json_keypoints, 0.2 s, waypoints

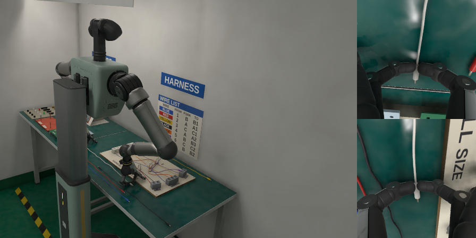R 187 -109 2, 15 -1 -99, 99 0 15, 1, tips 0 -11 128, 23 95 135, 0 8 130, -23 94 136. L 199 529 0, 3 -1 -100, -100 -1 -3, 2, tips 0 11 128, 23 -96 135, 0 -9 130, -23 -96 134. Base. Camera -666 -1315 977, 67 66 -34, 72 -68 9
{"right": {"points": [169.1, -108.2, 120.4, 176.2, -109.4, 0.2, 197.1, -109.5, 3.3], "thumb": [0.0, -10.8, 128.1], "index": [23.0, 95.4, 135.2], "middle": [0.0, 8.0, 130.5], "ring": [-23.0, 94.3, 136.0]}, "left": {"points": [194.9, 530.0, 120.2, 188.1, 529.0, -0.1, 209.8, 529.3, 0.6], "thumb": [0.0, 10.8, 127.8], "index": [23.0, -95.7, 135.0], "middle": [0.0, -8.6, 129.6], "ring": [-23.0, -95.8, 134.5]}, "base": [0.0, 0.0, 0.000]}

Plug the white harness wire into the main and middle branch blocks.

{"right": {"points": [168.7, -108.6, 117.5, 174.1, -109.6, -2.8, 193.9, -109.5, -0.2], "thumb": [0.0, -0.9, 122.1], "index": [23.0, 89.2, 139.7], "middle": [0.0, -6.0, 122.5], "ring": [-23.0, 90.5, 139.3]}, "left": {"points": [195.0, 529.7, 120.0, 188.6, 528.7, -0.3, 208.6, 528.9, 0.3], "thumb": [0.0, 7.0, 126.2], "index": [23.0, -95.9, 135.8], "middle": [0.0, -2.2, 126.2], "ring": [-23.0, -90.8, 138.0]}, "base": [-0.1, 0.1, 0.000]}
